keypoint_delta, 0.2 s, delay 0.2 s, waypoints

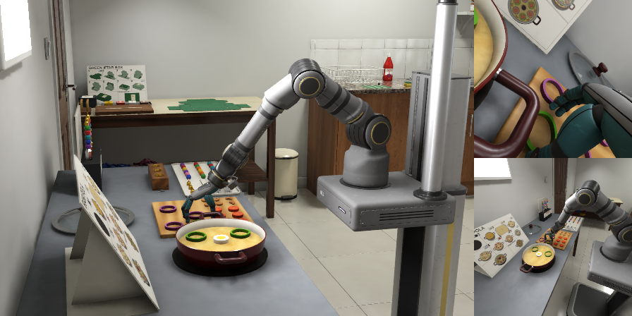R -108 587 1606, 0 100 0, -100 0 -4, 61, tips 13 2 105, 18 76 106, 4 76 105. Base. Camera 1424, 0 24 97, 100 0 0

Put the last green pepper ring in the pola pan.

R499510501487500498514500500t500507500i500493500m500492500 B500500500
